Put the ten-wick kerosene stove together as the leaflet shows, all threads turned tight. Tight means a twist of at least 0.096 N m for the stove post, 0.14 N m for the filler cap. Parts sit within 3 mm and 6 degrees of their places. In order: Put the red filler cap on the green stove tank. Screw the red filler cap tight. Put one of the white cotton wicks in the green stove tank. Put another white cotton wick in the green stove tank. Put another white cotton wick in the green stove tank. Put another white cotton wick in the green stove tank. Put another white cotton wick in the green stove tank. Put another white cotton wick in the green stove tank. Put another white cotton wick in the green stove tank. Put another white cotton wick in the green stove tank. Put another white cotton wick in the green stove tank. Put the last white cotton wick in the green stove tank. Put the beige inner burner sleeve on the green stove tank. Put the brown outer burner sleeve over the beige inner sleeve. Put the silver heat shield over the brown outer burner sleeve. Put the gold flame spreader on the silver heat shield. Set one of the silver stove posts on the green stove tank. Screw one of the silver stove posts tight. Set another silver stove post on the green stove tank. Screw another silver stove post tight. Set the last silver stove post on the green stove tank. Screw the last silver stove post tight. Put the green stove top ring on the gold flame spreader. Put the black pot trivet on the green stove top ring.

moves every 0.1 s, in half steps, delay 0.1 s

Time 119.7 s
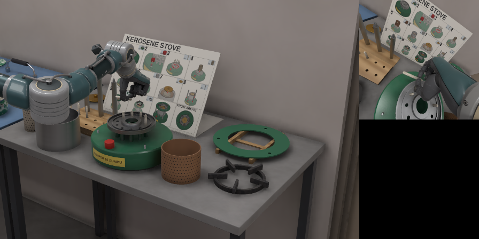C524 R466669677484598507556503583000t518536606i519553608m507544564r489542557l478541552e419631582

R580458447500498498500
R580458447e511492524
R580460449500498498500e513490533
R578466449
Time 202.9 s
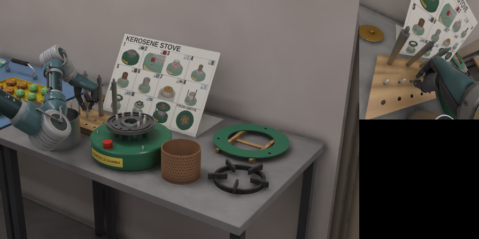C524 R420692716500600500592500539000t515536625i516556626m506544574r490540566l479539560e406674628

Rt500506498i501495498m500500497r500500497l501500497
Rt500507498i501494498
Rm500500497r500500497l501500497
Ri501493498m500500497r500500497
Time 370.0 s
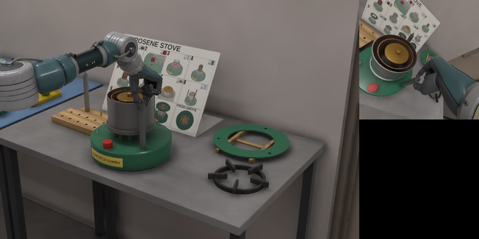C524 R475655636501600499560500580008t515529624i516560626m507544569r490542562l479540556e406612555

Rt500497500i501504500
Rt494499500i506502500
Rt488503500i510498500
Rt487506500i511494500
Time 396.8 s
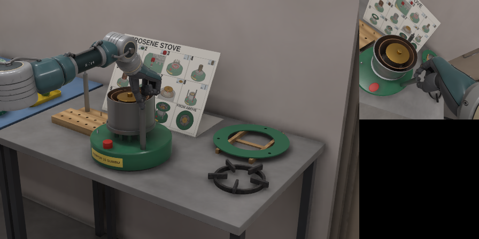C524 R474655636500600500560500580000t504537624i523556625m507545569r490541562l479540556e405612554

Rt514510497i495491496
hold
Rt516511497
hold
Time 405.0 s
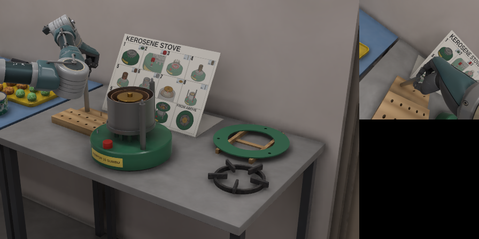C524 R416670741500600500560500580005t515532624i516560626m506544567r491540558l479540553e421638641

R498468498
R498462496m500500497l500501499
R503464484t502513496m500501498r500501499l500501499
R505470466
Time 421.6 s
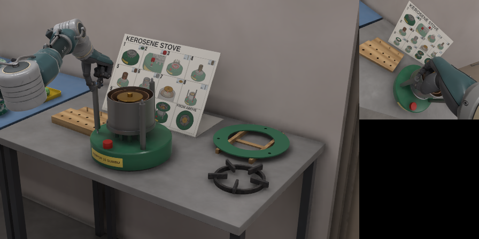C524 R438651662499600505560496580005t515532624i516559625m506545563r490543556l478542551e409613558

R496506500
R496506500
R498506500
R498506500
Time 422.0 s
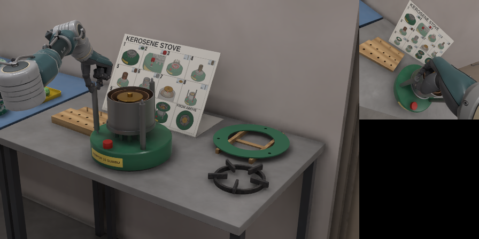C524 R437652662499600505560496580005t515532624i516559625m506545563r490543556l478542551e409613558

R498508502
R498500500
R498500498
hold
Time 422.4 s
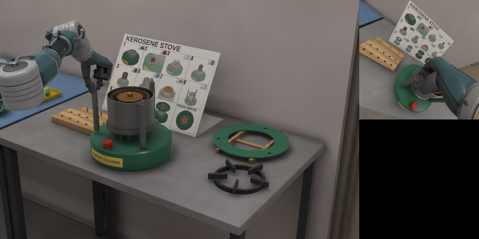C524 R437652662499600505560496580005t515532624i516559625m506545563r490543556l478542551e408613558

hold
Rt503512497
hold
hold
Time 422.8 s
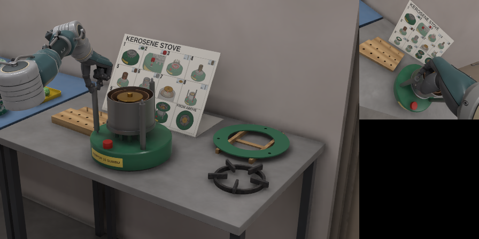C524 R437652662499600505560496580005t516532624i516559625m506545563r490543556l478542551e408613558

R498502500
hold
hold
R496498500
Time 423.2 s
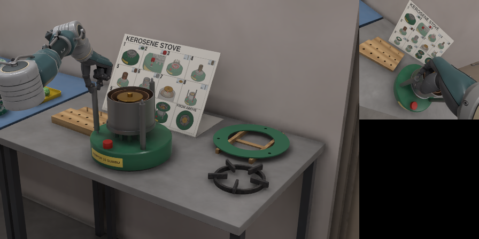C524 R437652662499600505560496580005t517532624i516559625m506545563r490543556l478542551e408613558

R498494500
R498494502
hold
Rt500512496
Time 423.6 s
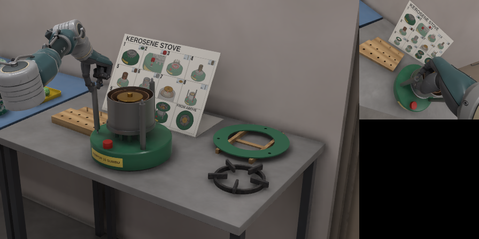C524 R437652662499600505560497580005t517532625i516559625m506545563r490543556l478542551e408613558

hold
hold
hold
hold
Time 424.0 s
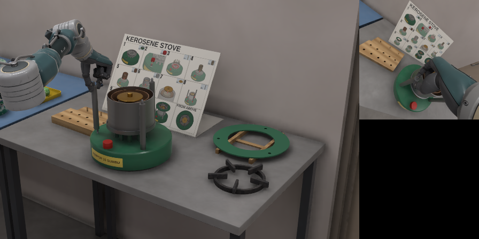C524 R437651662499600505560496580005t516532624i516559625m506545563r490543556l478542551e408613558

hold
hold
hold
hold
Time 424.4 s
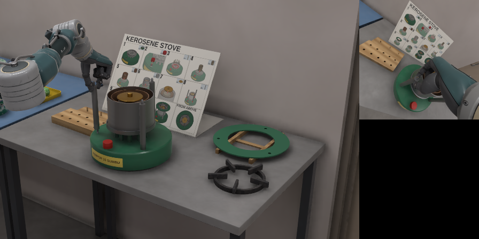C524 R437651662499600505560496580005t516532624i516559625m506545563r490543556l478542551e408613558

hold
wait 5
R498502500
R500504500
R502504500
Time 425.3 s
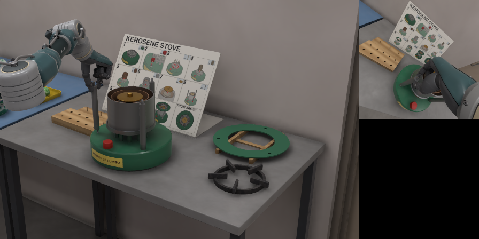C524 R437652662499600505560496580005t516532624i516559625m506545563r490543556l478542551e408613558

R500506500
R498506500
R498506500
R498506502
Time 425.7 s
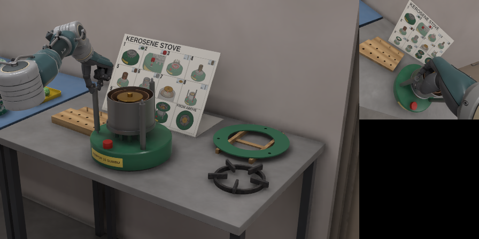C524 R438653662499600505560496580005t516532624i516559625m506545563r490543556l478542551e408613558

R500508504
R500508506
R500508506
R498508504t500512496
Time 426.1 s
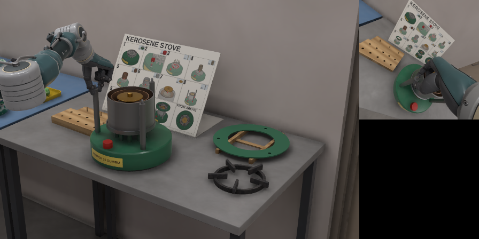C524 R438655663499600505560497580005t516533624i516559625m506545563r490543556l478542551e409613558

R498510500
R498500500
hold
hold
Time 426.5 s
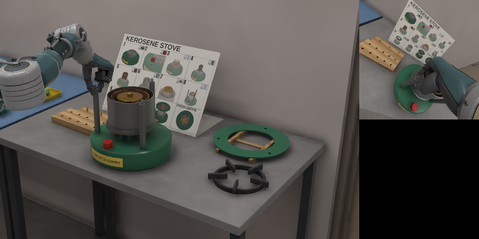C524 R438655663499600505560497580005t516533624i516559625m506545563r490543556l478542551e409613558

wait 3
Rt501509497i502492497m500500501r500500501l500500501
Rt500497500i500503500m500500502r500499502
Rt499495500i500505500m500500503r500499502l500499502
Rt495497500i504503500r500499502
Rt491500500i509500500m500500502r500500502l501499502
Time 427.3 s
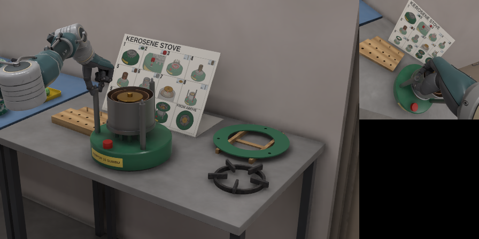C524 R438655663499600505560496580010t516529624i516563625m506545565r490542558l478541553e409613558

Rt488504500i511496500m500500502
Rt491506500i508494500r500500502
Rt498508500i502492499m500500502l500500501
Rt506511499i496489498
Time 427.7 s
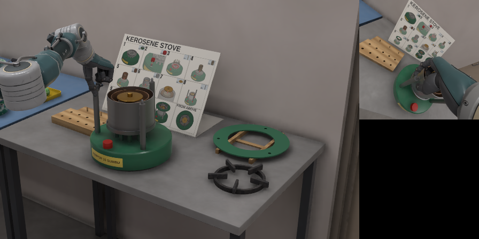C524 R438655663499600505560496580004t503533624i529559625m506545568r490542560l479541554e409613558

Rt510513498i493486496l500500501
Rt510507499i494489496
Rr500500501
Rt510506498
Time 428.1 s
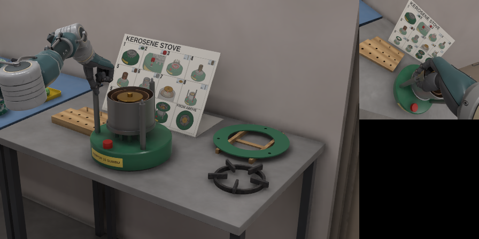C524 R438654663499600505560496580000t507538624i526557626m506545569r490542561l478541555e409613559

Rt510507497i495489495m500500501
Rt510508497
Rt510509497i495488495
Rt510511496i496487495l500500501
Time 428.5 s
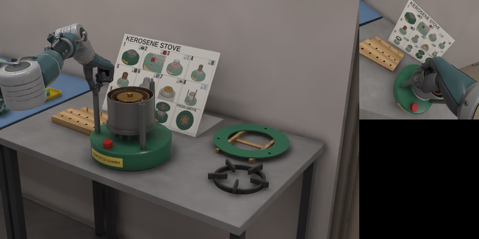C524 R438655663499600505560496580001t510536624i522559626m506545570r490542561l478541555e409613558

hold
hold
Rt504498500i498501500
Rt503495500i498504500
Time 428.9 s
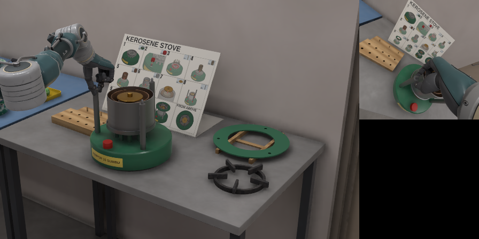C524 R439655662499600505561496580003t514534624i517559625m506545570r490542561l478541556e409613558

Rt503494500i498505500
Rt499496500i501504500
Rt492499500i507501500
Rt487503500i511497500
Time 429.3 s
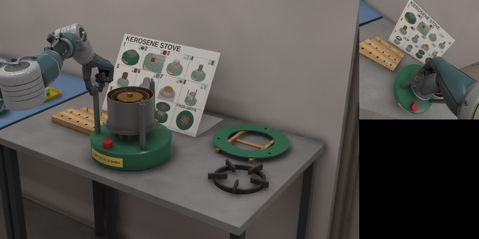C524 R438655663499600505560496580011t516528624i517564625m506545570r490542561l478541556e409613558

Rt488506500i511494500
Rt495507499i506493499
Rt503510499i499491498
Rt509512498i494487496
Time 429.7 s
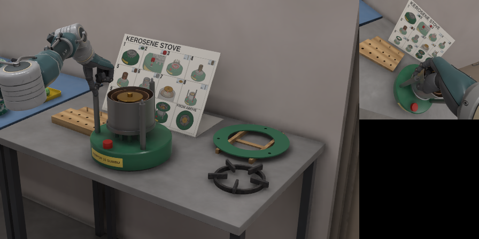C524 R438655663499600505560496580002t504534624i529558625m506545570r490542561l478541556e409613558

Rt509512498i493486495
Rt509506499i494489496
Rt510506499
Rt510507498i495489496
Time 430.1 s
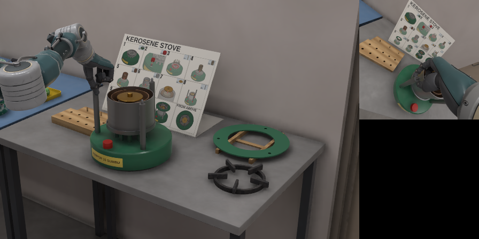C524 R438655663499600505560496580000t507538624i525557626m506545570r490542561l478541556e409613559

Rt510508497i495489495
Rt510509496i495488495
Rt510511496
Rt509512496i497487495
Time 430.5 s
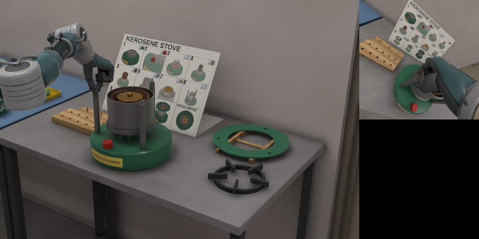C524 R438655663499600505560496580003t512535624i520559626m506545570r490542561l478541556e409613558

hold
Rt507513495
Rt503497500i500503500
Rt502494500i499505500
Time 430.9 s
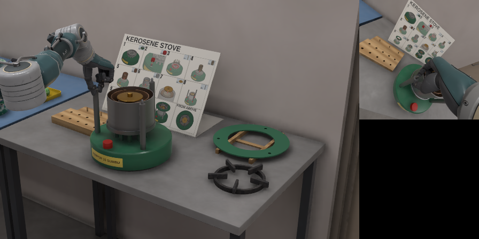C524 R438655662499600505561496580003t516534624i516559625m506545570r490542561l478541556e409613558

Rt500495500i500505500
Rt495497500i505502500
Rt489501500i510499500
Rt487505500i512495500
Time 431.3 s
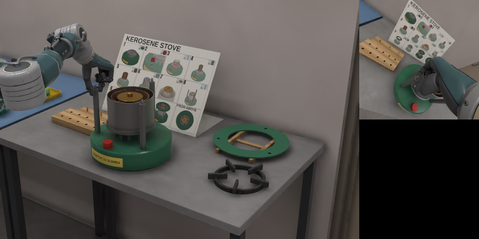C524 R438655663499600505560496580011t514528624i519563625m506545570r490542561l478541556e409613558

Rt491507500i508494500
Rt499509499i501492499
Rt507511498i495489497
Rt510512498i493486496
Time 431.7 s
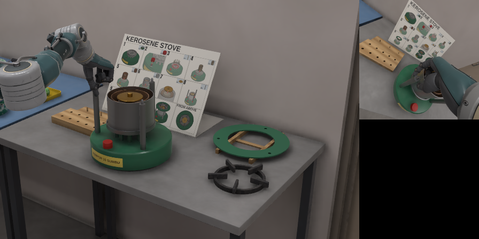C524 R438655663499600505560496580000t504537624i528557626m506545570r490542561l478541556e409613559

Rt510506499i494489496
hold
Rt510507498
Rt510508497i496489495
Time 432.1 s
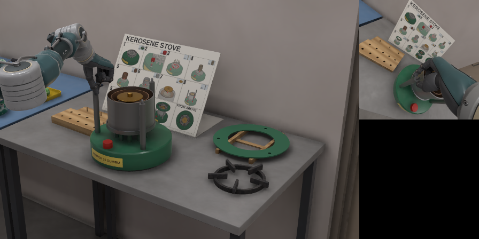C524 R438654663499600505560496580000t508537624i524558626m506545570r490542561l478541556e409613559

Rt510509497i495488495
Rt510510496
Rt510511496i496487495
hold
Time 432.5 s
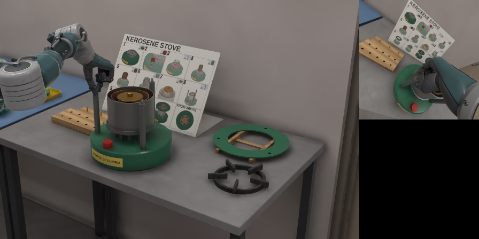C524 R438655663499600505560496580002t512535624i520559626m506545570r490542561l478541556e409613558

Rt508512496
Rt503497500i499501500
Rt503494500i499505500
Rt502494500i499505500
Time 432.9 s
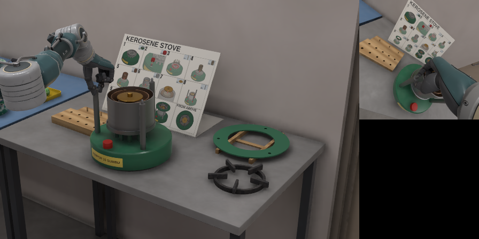C524 R439655662499600505561496580005t515533624i516560626m506545570r490542561l478541556e409613558

Rt498496500i503503500
Rt491500500i508500500
Rt487504500i512497500
Rt488506500i510495500
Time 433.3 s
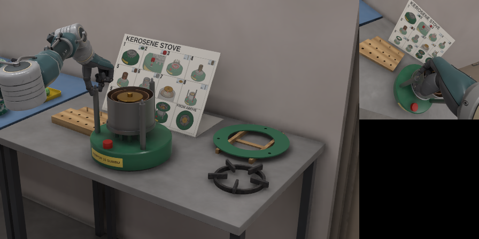C524 R438655663499600505560496580011t511528624i521563626m506545570r490542561l478541556e409613558

Rt496508500i504493499
Rt504511499i497490498
Rt510513498i494486496
Rt511508499i494488497
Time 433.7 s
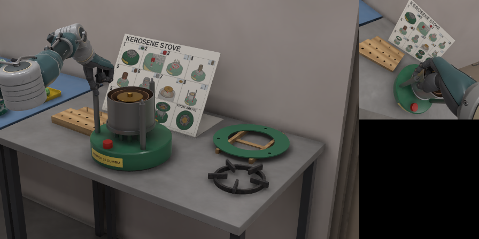C524 R438655663499600505560496580000t506538624i527557626m506545570r490542561l478541556e409613559

Ri495489496
Rt509506498i494489495
Rt510507497
Rt510508497i495488495
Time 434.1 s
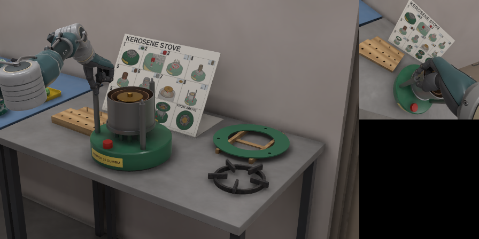C524 R438654663499600505560496580000t508537624i524558626m506545570r490542561l478541556e409613559

Rt510510496i496488495
Rt510511496i496487495
hold
Rt508513496i499487495
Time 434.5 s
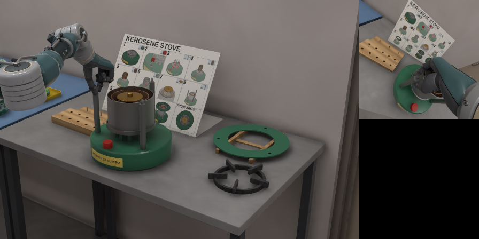C524 R439655663499600505561496580003t513534624i518559626m506545570r490542561l478541556e409613558

Rt503499500i498501500
Rt503496500i499504500
Rt503494500i499505500
Rt500496500i501504500
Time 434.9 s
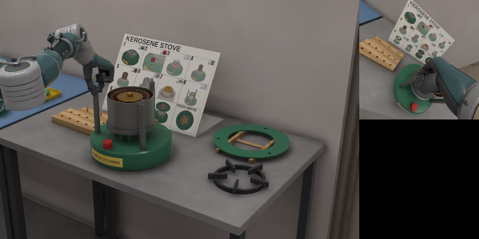C524 R438655663499600505560496580007t516531624i516561626m506545570r490542561l478541556e409613558

Rt493498500i506501500
Rt488503500i511498500
Rt487506500i511495500
Rt493507499i507494499
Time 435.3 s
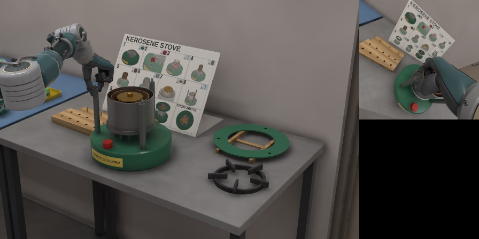C524 R438655663499600505560496580009t508530624i524562626m506545570r490542561l478541556e409613558

Rt501509499i500491498
Rt508512498i495488496
Rt510512498i493486496
Rt510506499i494489496
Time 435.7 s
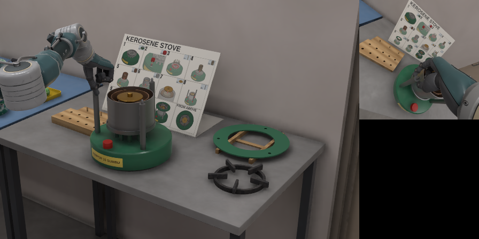C524 R438655663499600505560496580000t506539624i527556625m506545570r490542561l478541556e409613559

hold
Rt510506498i495489495
Rt510508497i495489495
Rt511509497i495488495
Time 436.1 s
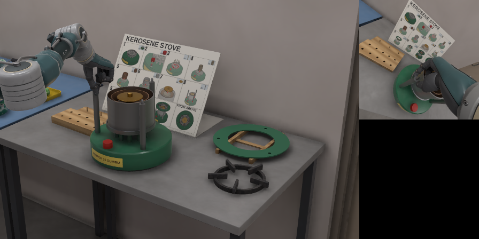C524 R438654663499600505560496580000t508537624i524558626m506545570r490542561l478541556e409613559

Rt510510496i495488495
Rt510511496
Ri498487495
hold
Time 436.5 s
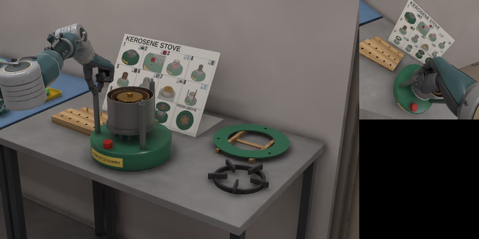C524 R439655663499600505561496580003t514534624i517559625m506545570r490542561l478541556e409613558

Rt503497500i499502500
Rt502494500i499505500
hold
Rt496497500i504503500
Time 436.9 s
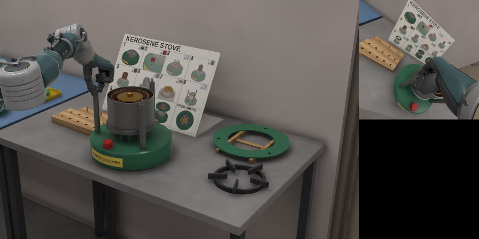C524 R438655663499600505560496580008t517530624i515562625m506545570r490542561l478541556e409613558

Rt490501500i509500500
Rt487505500i512496500
Rt490507500i509494500
Rt498508499i503493499
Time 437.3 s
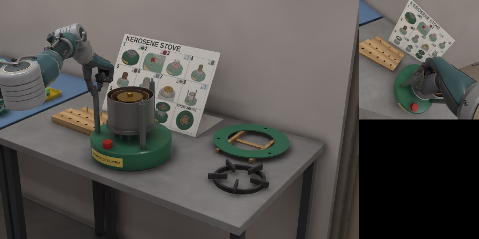C524 R438655663499600505560496580007t506531624i526561625m506545570r490542561l478541556e409613558

Rt505510499i496489498
Rt510512498i494486496
Rt510507499i494489496
hold
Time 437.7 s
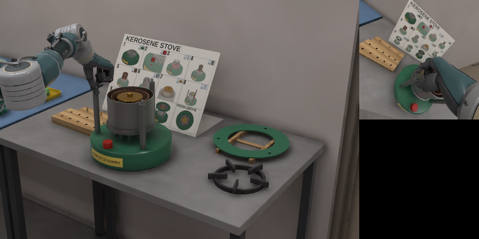C524 R438654663499600505560496580000t507539624i527556626m506545570r490542561l478541556e409613559

Rt509506498i494489495
Rt510507497
Rt510508497i495488495
Rt510510496i496488495
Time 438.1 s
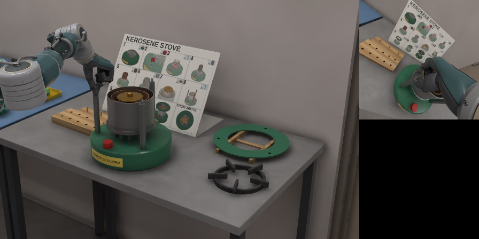C524 R438655663499600505560496580001t509536624i523558626m506545570r490542561l478541556e409613559

Rt510511496i496487495
hold
hold
Rt503498500i499501500
